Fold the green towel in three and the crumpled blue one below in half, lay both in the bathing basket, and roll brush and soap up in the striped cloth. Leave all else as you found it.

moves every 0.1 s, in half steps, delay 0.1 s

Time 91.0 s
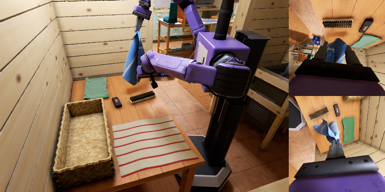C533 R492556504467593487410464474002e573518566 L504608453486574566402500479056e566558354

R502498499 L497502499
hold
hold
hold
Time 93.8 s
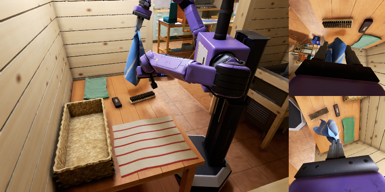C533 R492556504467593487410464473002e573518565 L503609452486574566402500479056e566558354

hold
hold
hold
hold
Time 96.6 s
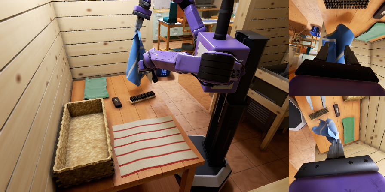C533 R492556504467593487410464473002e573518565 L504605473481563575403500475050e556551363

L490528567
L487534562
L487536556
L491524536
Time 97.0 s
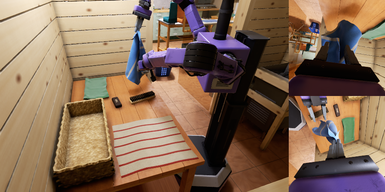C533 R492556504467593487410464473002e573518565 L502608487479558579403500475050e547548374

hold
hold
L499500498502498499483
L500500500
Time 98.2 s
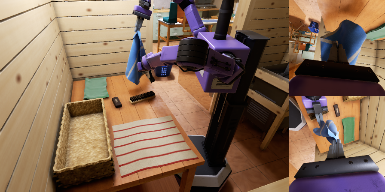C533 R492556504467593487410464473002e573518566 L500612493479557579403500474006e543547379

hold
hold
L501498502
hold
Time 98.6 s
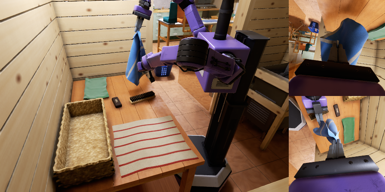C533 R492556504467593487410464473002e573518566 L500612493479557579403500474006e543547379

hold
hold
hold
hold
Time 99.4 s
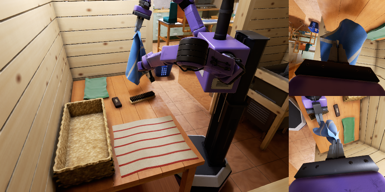C533 R492556504467593487410464473002e573518565 L500612493479557579403500474006e543547379

R501512532502500495500 L503480492486498497500e513474505
R500524565505500491500 L506458482471498493500e523450514
R498532588506500489500 L508442479460498489500
R500532591506500489500 L512442482458498488500
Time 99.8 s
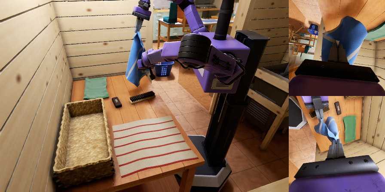C533 R492558509469594488409467473002e573519568 L501609491479564574404500473006e545543380

R501532589507500486500e501522539 L513444484458498488500
R502532586507502486500e503524538 L513446486460498489500
R506534586507504486500e507524536 L520448496460498489500
R513538588506508484500e513520536 L530452509460498487500
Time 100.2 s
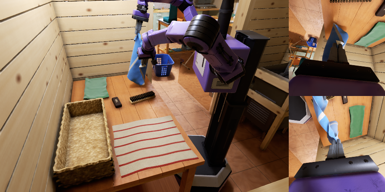C533 R492564526477597492407476472002e574523576 L503598488484582554404500472006e550532386

R523540590506510484500e516520537 L540456529458498488500
R528542590504512483500 L548460541458500488500
R531542589504514483500 L552464550459500489500
R533542588504514483500 L553466554460500489500
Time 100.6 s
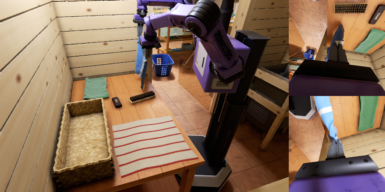C533 R495571541485599496404485476002e577528583 L508590490490594534405500470006e554522402

R535542587506514482500e521524534 L553468554460500487500
R534540581506514482500e518524532 L552468550464502487500
R523528555503510488500 L534478533475502493500
L515490515
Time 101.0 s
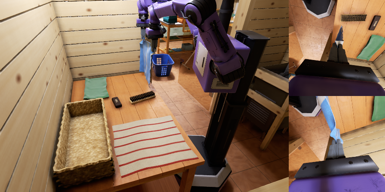C533 R501579557496600499401496484002e581532590 L518584500498600507405500470006e557519424

L502498499497500499500
hold
R498498496502500499500
hold
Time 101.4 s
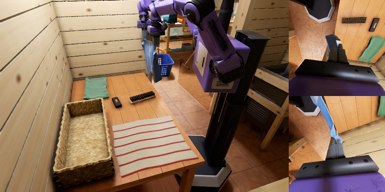C533 R503582562500600500401500488002e582533591 L521582503500600500404500471006e558519428

hold
hold
hold
L500500496
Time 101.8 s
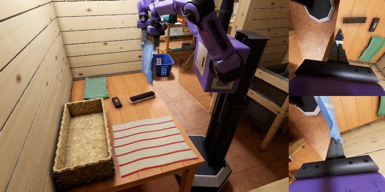C533 R503582563500600500401500488002e582533591 L521582504500600500404500471006e558519428

R500500500
hold
hold
hold
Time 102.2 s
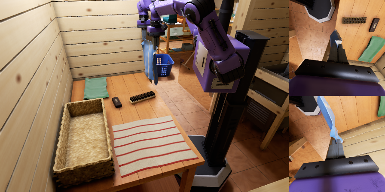C533 R503582562500600500401500488002e582533591 L521582503500600500404500471006e558519428

hold
hold
hold
hold
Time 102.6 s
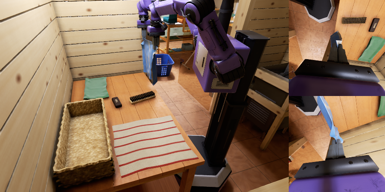C533 R503582562500600500401500488002e582533591 L521582503500600500404500471006e558519428

hold
R535524511500508500500 L534524509
R565550520500516500500 L564550518
R565580520500514500500e551554554 L565580520
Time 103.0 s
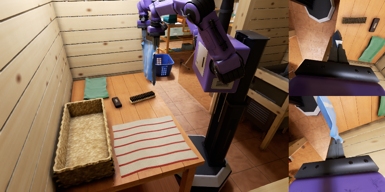C533 R504583563500600500401500489002e583533592 L522583503500600500404500471006e558519428

R538596512500508500500e520556542 L539594514
R493606499e483540520 L495604498
R457602486e454518500 L457602486
R427586477501502502500e429502480 L426586475503500501500
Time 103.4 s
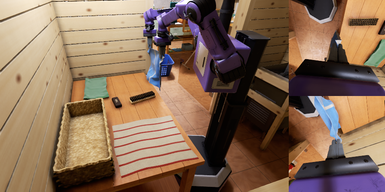C533 R513600566500600500400500496002e588543600 L531600506500600499404499471006e558520431

R410570471500500504500e414498467 L409570469500500504500
R397556468498500510500e410500456 L396556466499500509500
R390548466497500512500e411508453 L389550464498500512500
R387550465495500515500e415516453 L387552463497500512500
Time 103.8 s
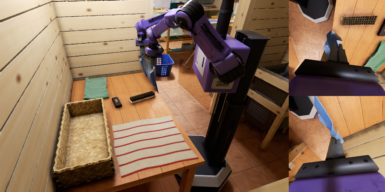C533 R497615561499600500400499496002e573543594 L515614501498600499404498471006e549527432

R389554464495500515500e417526453 L387556463497500512500
R393560467495500515500e421534453 L392562465497500514500
R395564468495500515500e425544451 L395566467497500514500
R397566468495500515500e428550448 L397568468495500515500
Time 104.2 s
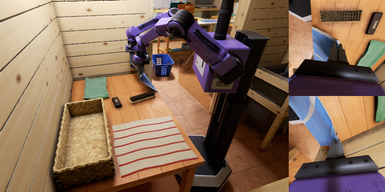C533 R476625554492600497400491497002e556547585 L495625495491600497405491471006e542535433

R400568469495500515500e432558446 L397568468495500515500
R410570471497500514500e441562449 L410570471497500512500
R427570477498500512500 L427570477498500510500
R460568487 L459570485
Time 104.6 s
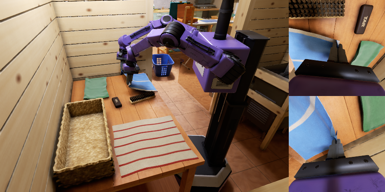C533 R458638549484599495401484497002e543558575 L476638489484599495406483471006e535547435

R488562497501500502500 L489564494501500502500
R510556502502500495500 L512558502502500495500
R518548506502500490517 L517550504504500490514
R512530503 L512532502
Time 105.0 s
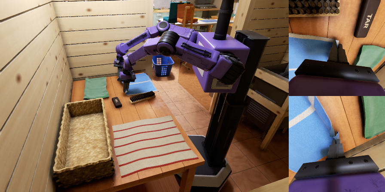C533 R454651547484599495401483497002e538566570 L472650488483598495406482471006e532556437

hold
hold
R502498499500500500520 L501498502500500500520
L501498502
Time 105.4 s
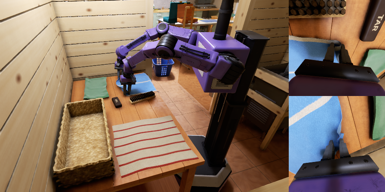C533 R455655548487599496401487496019e538568569 L473655488487599496405486471020e531559437

R500492500500500500509 L500492500500500500508e498500494
R497456499502500499500 L497454499e501480487
R500414500502498499500 L499414498499500498500
R525396507502490495500e526448526 L527396506502500495500
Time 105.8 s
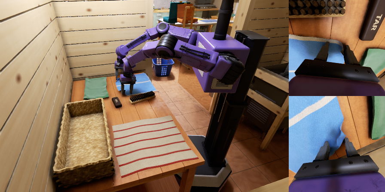C533 R455654548487599496401487496049e538566569 L473653488487599496405486471048e531558436

R557402517503482492500 L559404516502500490503
R582412524504476490500 L583414526503500488500
R592418528505474487503 L591418531503500486500
R598420530506474484500e563452551 L597420528505500485500
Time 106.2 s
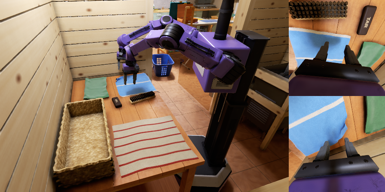C533 R463633550491600497401490487049e545555576 L482633491491600498405491471051e535545432

R592424526506476484500e561462546 L592424526505500485500
R562450519504482490500 L563450517
L530478509499500494500
R505500502
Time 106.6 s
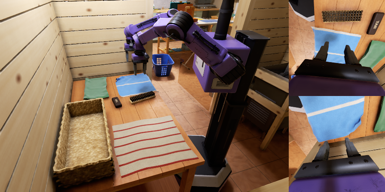C533 R480619555498600500404498472052e557547585 L498619496498600500404499471051e541535430

hold
R500502500501500497500
hold
hold
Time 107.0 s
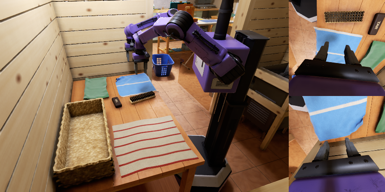C533 R480620555500600500404500470052e557547585 L498619496500600500404500471051e541535430

hold
hold
R498500501 L498502501
hold
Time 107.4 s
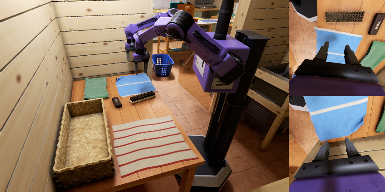C533 R480620556500600500404500470052e557547585 L498619496500600500404500471051e541535430

hold
hold
Re501486491
Re501462471
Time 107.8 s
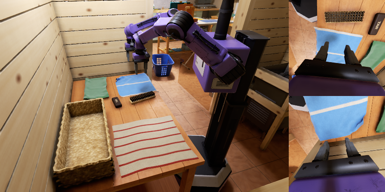C533 R480619556500600500404500470052e557547585 L498619496500600500404500471051e541535430

Re500442450
Re499438437
Re497440432
R500498500e497446425
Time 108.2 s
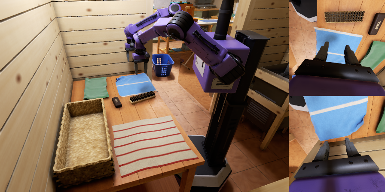C533 R480620556500600500404500470052e557538577 L498619496500600500404500471051e541535430

Re494452420
R500500500e493462416
Re492470414
Re490478415
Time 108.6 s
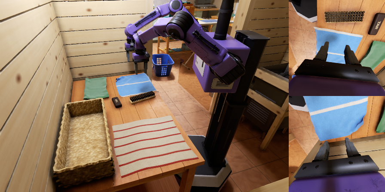C533 R480620556500600500404500470052e556529563 L498619496500600500404500471051e541535430

Re491486417
Re493492442
hold
hold
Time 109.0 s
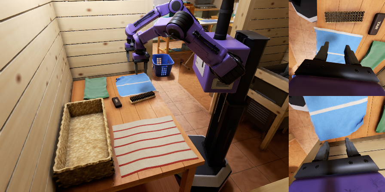C533 R480619556500600500404500471052e554526548 L498619496500600500404500471051e541535430

L501500502
hold
R500502500 L500502500
R498534505 L500534500
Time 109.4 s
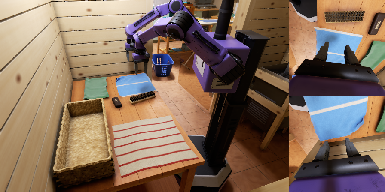C533 R480619556500600500404500471052e554525547 L498619496500600500404500471051e541535430

R497578512 L499578503500500500503
R495610519 L498610505e473548518
R492618523500502500503 L496618506e471556519
R493612520 L498612505
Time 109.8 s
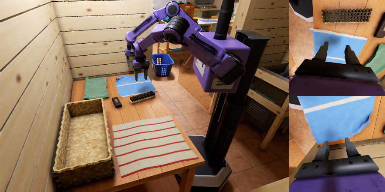C533 R479634558500600500404500471052e549531548 L498634497500600500404500471054e538540433

R498602516 L501602502
R499586509 L503586501
R500572504500500500486 L500570500501500502486
R500546500 L498546501
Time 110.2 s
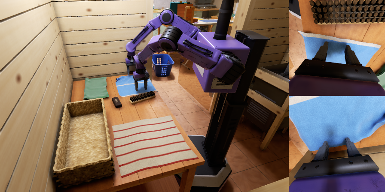C533 R479653561501600500404501471055e541542551 L498653498500600500404500471052e534550437

R501522497500500500480 L498522501501500502487
R503510497 L501508502
R503510497500500500490 L500508504500500500490
R502510495499500498490 L498508505499500498490
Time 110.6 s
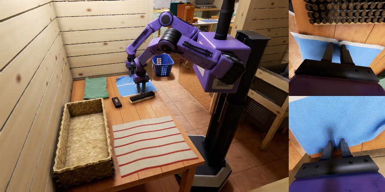C533 R479656561500600500404500471027e539545551 L498656498499600500404499471027e533553439

R502510495499500498491 L498508505501500497491
R502510495499500498491 L498508505502500499492
L498508505500500500495
R501510497
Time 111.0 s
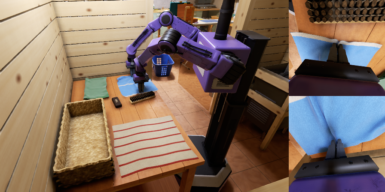C533 R479656560500600501404500471007e540544550 L498656498500600500404500471008e533554439

R501510497
hold
hold
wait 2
R501464497 L499462503
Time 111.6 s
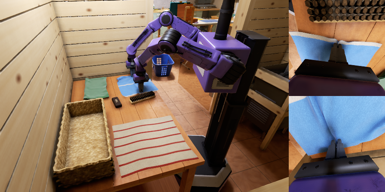C533 R479656560500600501404500471007e540544550 L498656499499600500404499471003e533554440

R501418497 L498416501
R499382494498500501495 L498380496e518436466
R508376483 L503378486500504500500
R514388466501504502500 L497390468501508502500
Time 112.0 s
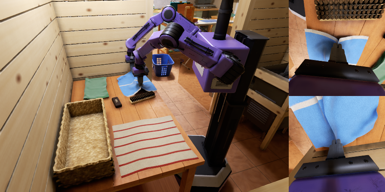C533 R479644559500600500404500471002e544537549 L497644499500600500404500471003e536547437

R518404449501508502500 L490406450499512503500
R524422429502512504500 L485420428500518504500
R532430412500514504500 L484430411501522506500
R538436399501516506500 L483436399499526507500e520466403
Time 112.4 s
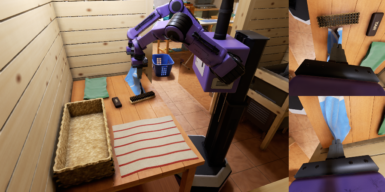C533 R483624549497600501403497477002e554525543 L495624489497600501402497480003e539536426

R541438396501518506500 L483438394499526507500e523476401
R540442394501518506500 L481440395499526507500e528482401
R540444394501518506500e565470444 L481442395499526507500e532486402
R540444394499516507500e563472465 L481442395499528507500
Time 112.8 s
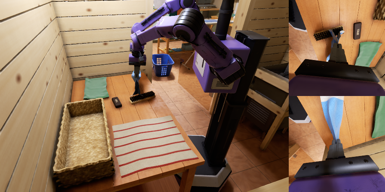C533 R489614532493600502401493486002e566517530 L492614471492600502400493494003e544530407

R541442396499516507500e557474487 L481442395499528507500
R541442396501518506500e552478500 L481442393498528510500
R539442397501518506500e543482504 L479442394498526510500
R538442395501518508500e538486501 L480442396499526507500
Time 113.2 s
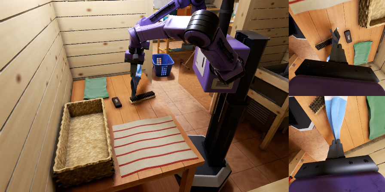C533 R497602509487599503401488499002e577512526 L488601449487599504402486514003e551530389

R535444403499516509500e529490503 L482446401499524507500
R524462433e517494504 L489464433498518505500
R512482471e504498505 L496484469
hold
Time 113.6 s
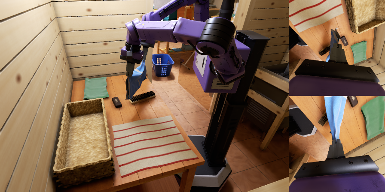C533 R503593493483598505402483507002e583510526 L486593433483598506406482528003e557533376

hold
R499502503500502500500
hold
hold
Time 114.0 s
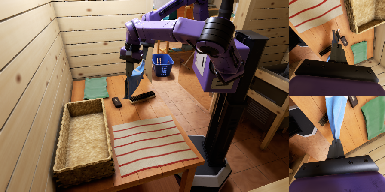C533 R503593494484599505402483508002e583510526 L485593433483598505406483528003e558533375

hold
hold
hold
R501500502 L501498502
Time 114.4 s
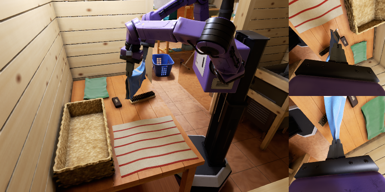C533 R503593494483598505402483508002e583510526 L485593433483598505406483528003e558533375

hold
hold
hold
hold
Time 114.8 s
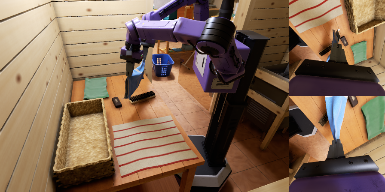C533 R503593494483598505402483508002e583510526 L485592433483598505406483528003e558533376

hold
hold
B502500500
B510500501
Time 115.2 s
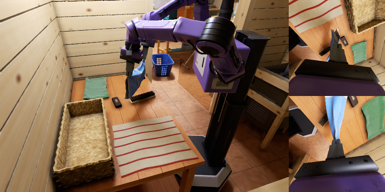C533 R503593494483598505402483508002e583510526 L485592433483598505406483528003e558533376

L498500501 B523500502
B538500503
B549500503
B556500504
